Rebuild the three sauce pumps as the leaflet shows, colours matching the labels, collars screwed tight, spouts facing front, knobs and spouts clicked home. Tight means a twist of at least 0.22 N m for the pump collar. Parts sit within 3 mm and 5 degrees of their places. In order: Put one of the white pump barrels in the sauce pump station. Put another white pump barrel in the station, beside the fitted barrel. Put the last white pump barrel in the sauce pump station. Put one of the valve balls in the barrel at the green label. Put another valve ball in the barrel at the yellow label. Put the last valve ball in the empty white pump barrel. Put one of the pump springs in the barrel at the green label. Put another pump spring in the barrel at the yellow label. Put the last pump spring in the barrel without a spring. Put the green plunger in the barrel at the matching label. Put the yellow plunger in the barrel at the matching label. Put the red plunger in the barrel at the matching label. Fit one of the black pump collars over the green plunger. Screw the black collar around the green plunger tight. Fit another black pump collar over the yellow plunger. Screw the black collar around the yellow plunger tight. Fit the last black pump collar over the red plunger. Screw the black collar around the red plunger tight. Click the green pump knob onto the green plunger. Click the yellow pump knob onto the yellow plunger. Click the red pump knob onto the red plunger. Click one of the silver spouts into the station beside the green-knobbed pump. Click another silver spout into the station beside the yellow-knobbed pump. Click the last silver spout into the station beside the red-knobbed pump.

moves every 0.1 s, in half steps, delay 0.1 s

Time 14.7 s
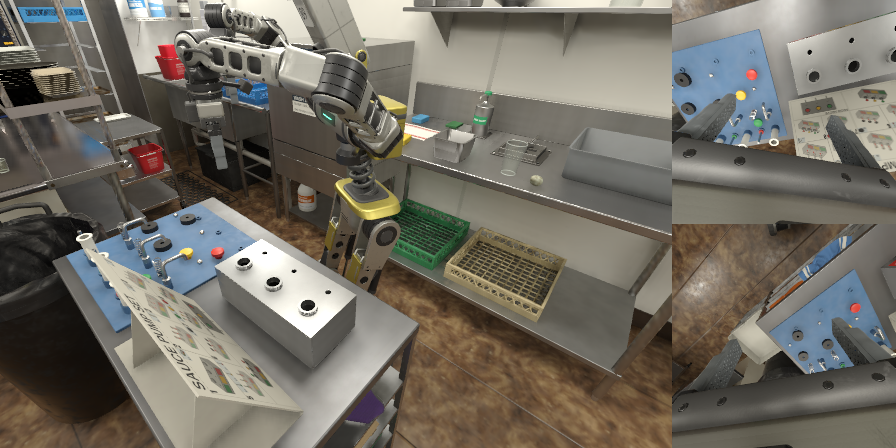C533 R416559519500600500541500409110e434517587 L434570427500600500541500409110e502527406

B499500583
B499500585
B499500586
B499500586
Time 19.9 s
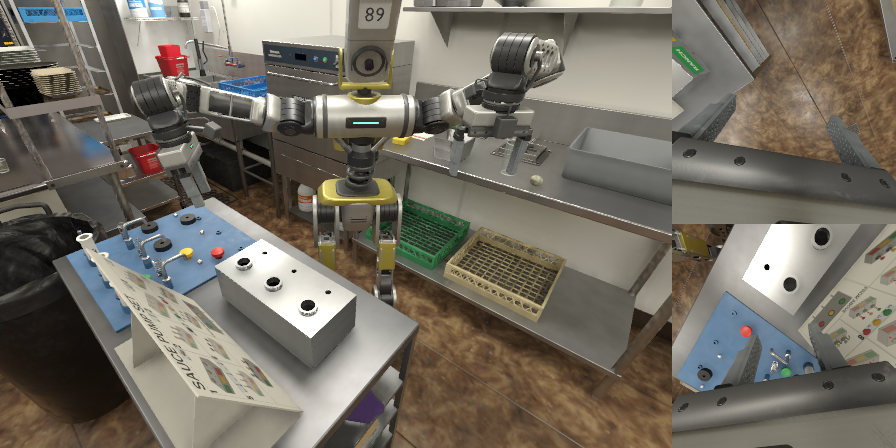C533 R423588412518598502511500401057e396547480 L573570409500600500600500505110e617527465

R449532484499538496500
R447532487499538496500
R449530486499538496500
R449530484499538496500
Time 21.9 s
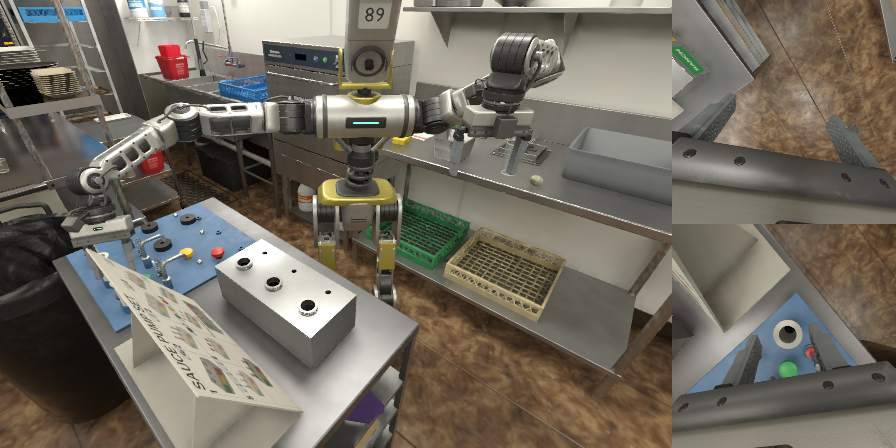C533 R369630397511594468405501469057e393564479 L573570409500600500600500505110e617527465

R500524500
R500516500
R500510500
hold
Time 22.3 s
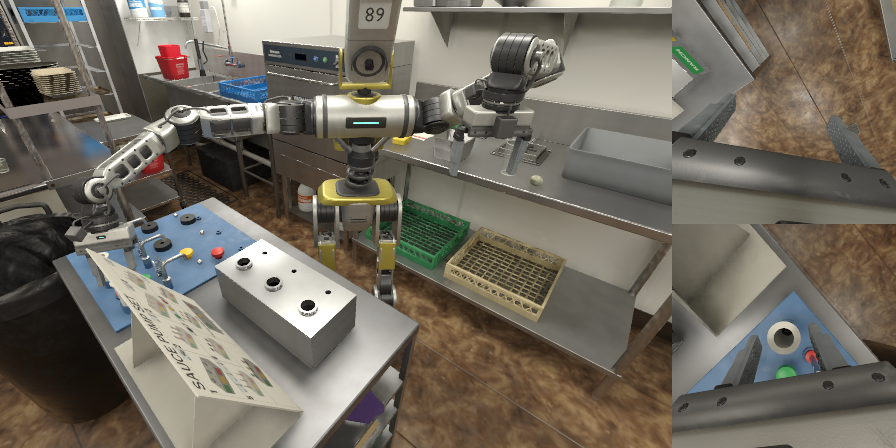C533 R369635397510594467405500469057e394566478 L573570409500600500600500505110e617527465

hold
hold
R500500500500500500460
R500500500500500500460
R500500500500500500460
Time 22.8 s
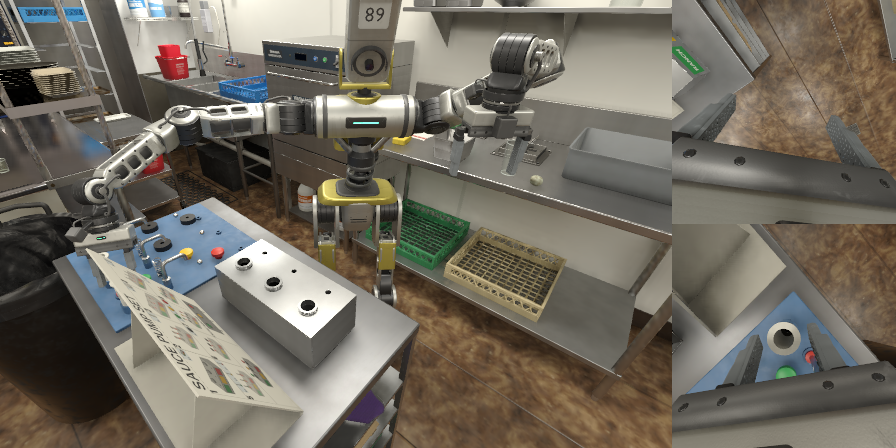C533 R369635396510594467405500469040e394566477 L573570409500600500600500505110e617527465

hold
R500488500
R500468500
R502440500
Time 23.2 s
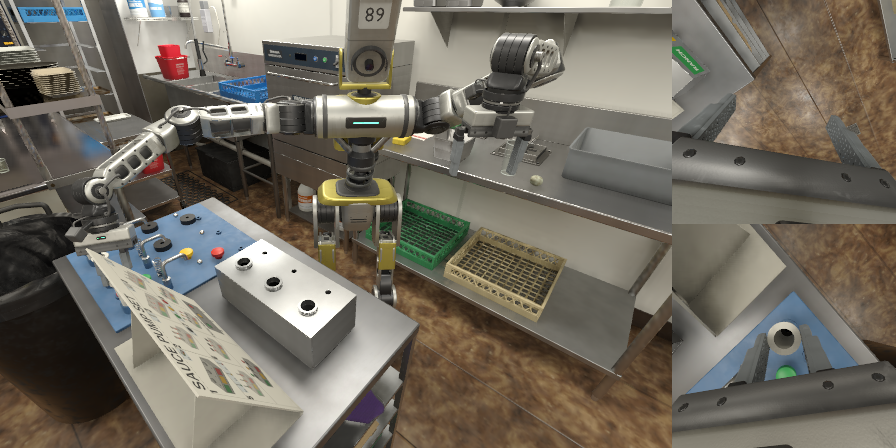C533 R369634396510594467405500469038e394566478 L573570409500600500600500505110e617527465

R504418501
R512404498500502500500
R519398495502506500500
R525398494502508500500
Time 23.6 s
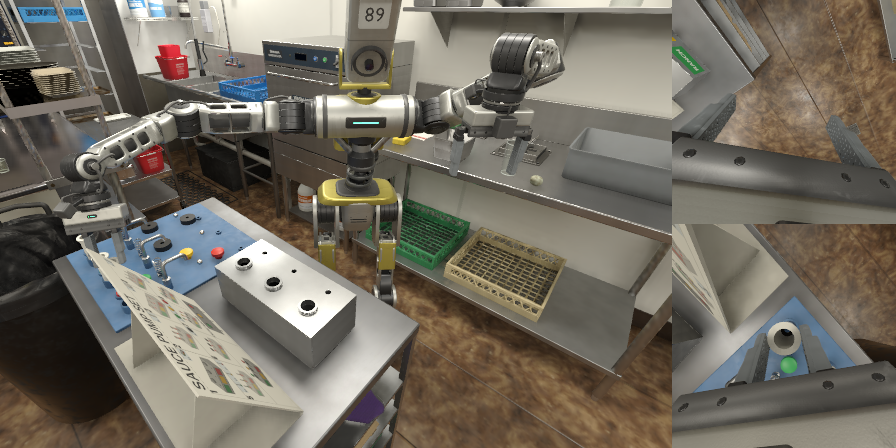C533 R370618396510594467405500470038e393562481 L573570409500600500600500505110e617527465

R529398493500508500500e504466501
R532398495500506500500
R532396495500508500500
R535400492500510500500
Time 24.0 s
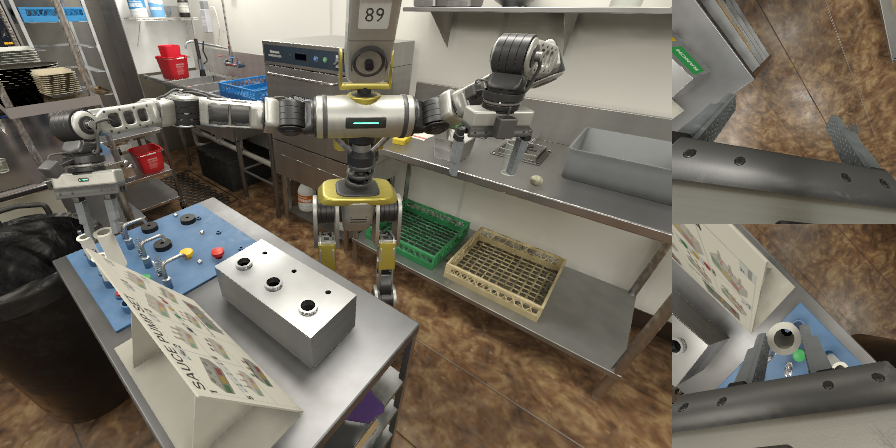C533 R376596395508594467403500475038e393556481 L573570409500600500600500505110e617527465

R543404489500510500500
R560432486500514500500
R584474484500522500500
R596510480500526500500
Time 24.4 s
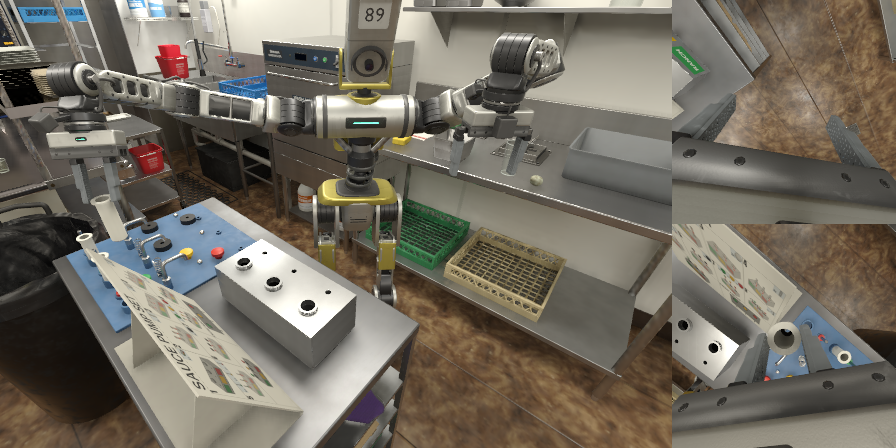C533 R386577393505594466401500484038e396549479 L573570409500600500600500505110e617527465

R600524479500526498500
R600528479500526498500e511486482
R600528479500526500500e516480477
R600528481500526500500e523478468
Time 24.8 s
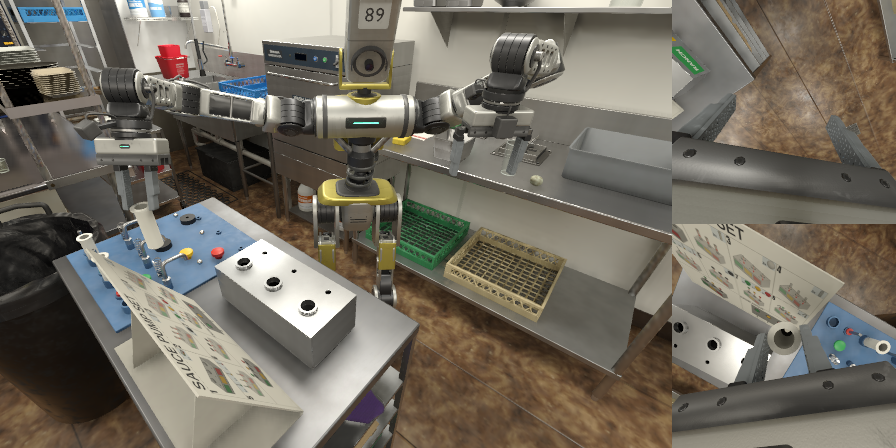C533 R406581389498594466400499503038e397548477 L573570409500600500600500505110e617527465

R600530481500526498500
R600528481500526498500
R600528481500526498500
R600528479500528500500
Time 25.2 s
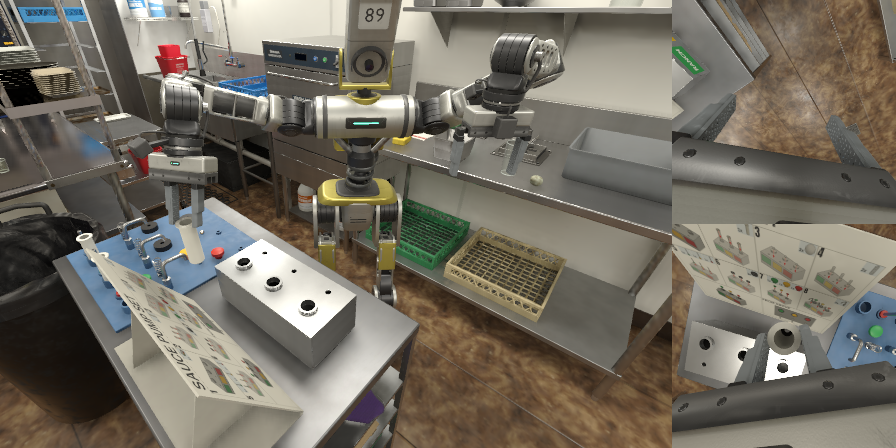C533 R428587385492594467403499522038e403543468 L573570409500600500600500505110e617527465

R600530479500528500500e559474441
R600530481500526500500e565476442
R599528483500526498500e571484441
R598528481500526498500e577492442
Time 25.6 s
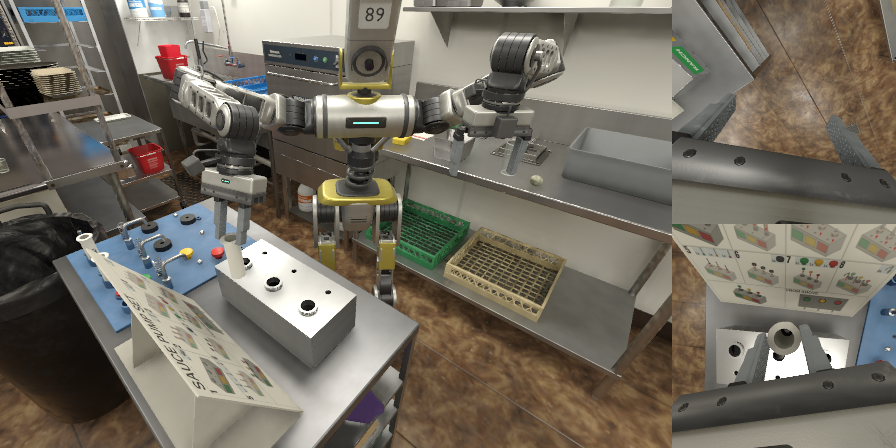C533 R449593380485594469409499541038e416538456 L573570409500600500600500505110e617527465

R600528481500526500500e586496443
R596528482500526500500e589500448
R590530483500524500500
R575532485500518500500
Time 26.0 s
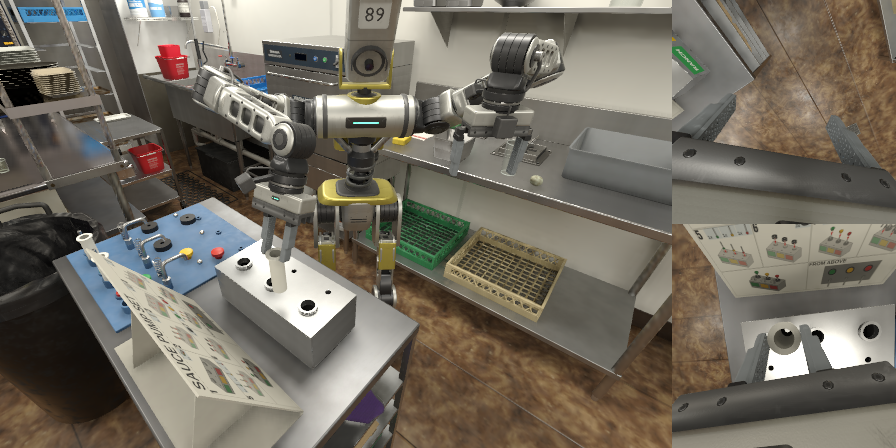C533 R471599376479594473419499558038e434537444 L573570409500600500600500505110e617527465

R551530491500512498500
R528522495500508498500
R510510498
hold
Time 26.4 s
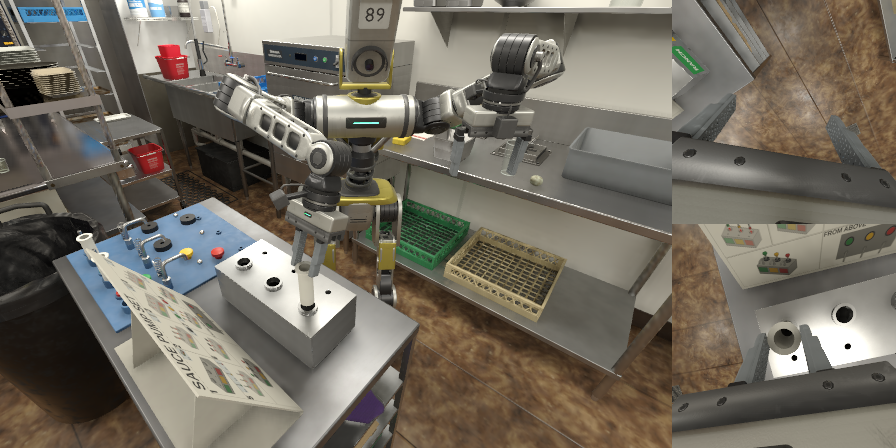C533 R482605374477594475426499567038e445540438 L573570409500600500600500505110e617527465

hold
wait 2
R500504498
R498508498498500502500
R498512500
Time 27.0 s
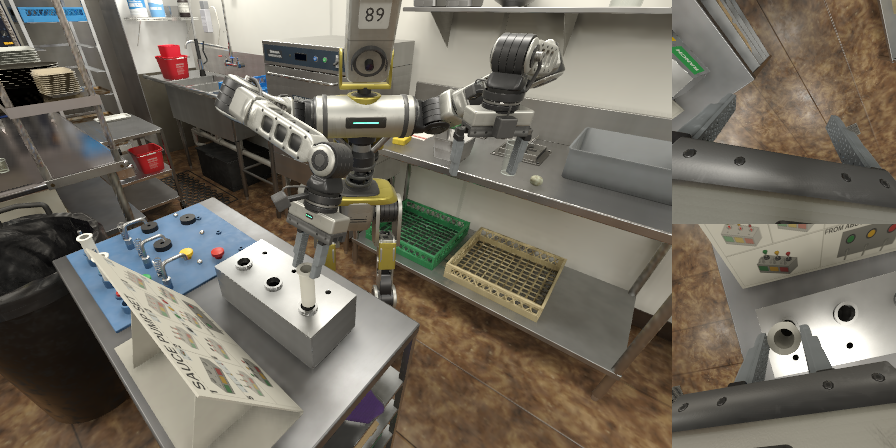C533 R483606374477594475426499567038e445540438 L573570409500600500600500505110e617527465

R500512500
R500512500
R500510500
R500506500
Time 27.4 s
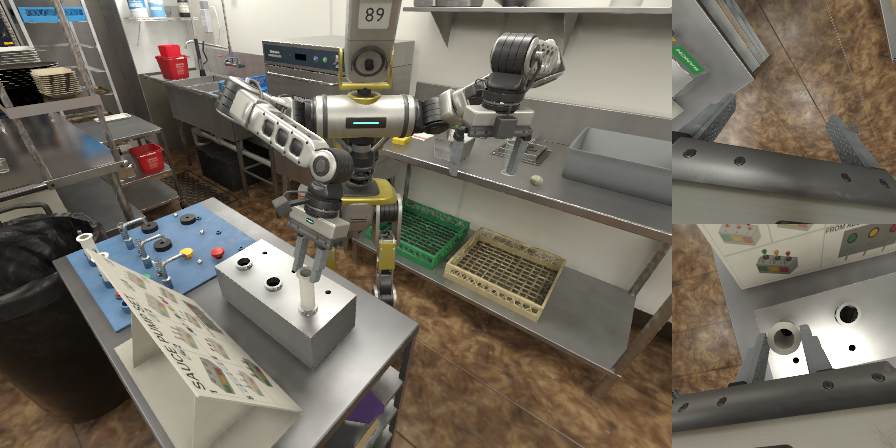C533 R482609374476594475426499567038e446541438 L573570409500600500600500505110e617527465

hold
hold
R500522500
R500546500
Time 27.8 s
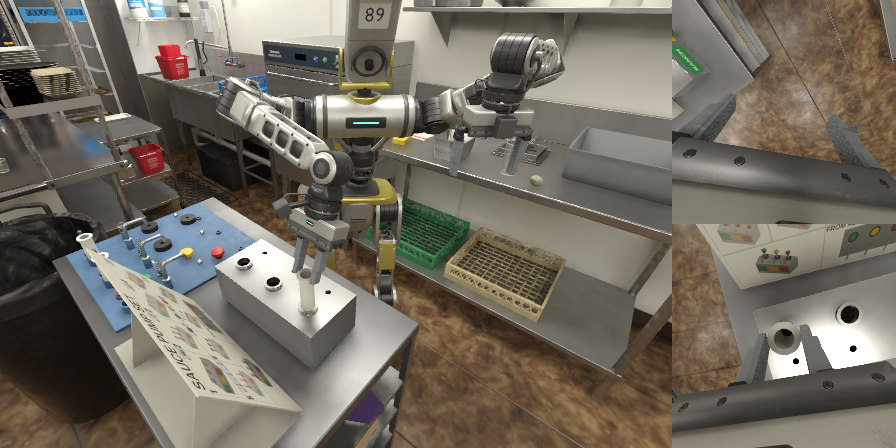C533 R482609374476594475426499567038e446542437 L573570409500600500600500505110e617527465

R500566500
R500570500
R500562500
R500548500
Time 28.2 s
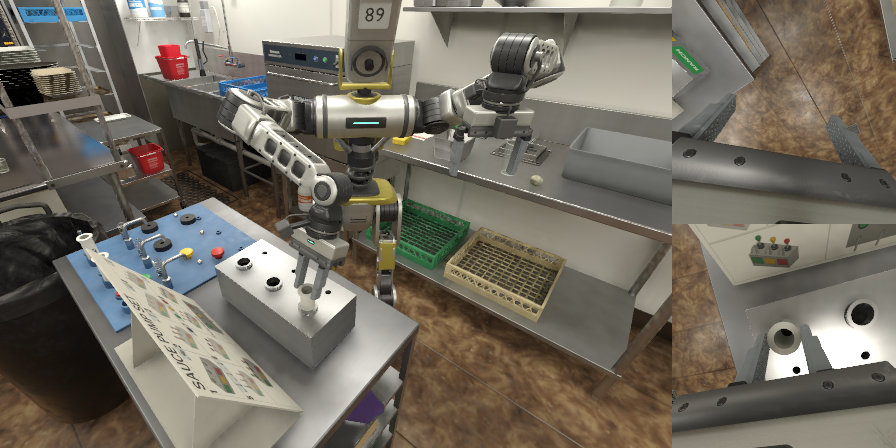C533 R482622374476594475426499567038e446547435 L573570409500600500600500505110e617527465

R500526500
hold
hold
hold
R500500502500500500520
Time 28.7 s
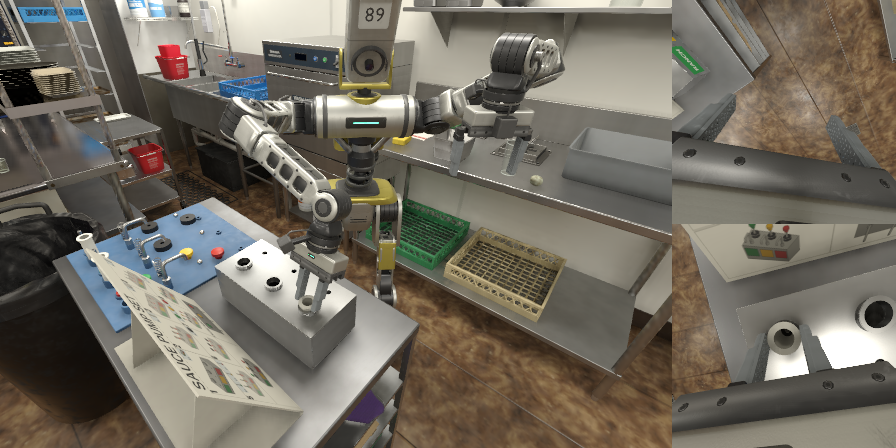C533 R482628374476594475426499567038e447551434 L573570409500600500600500505110e617527465

hold
R500500500
hold
R496486501
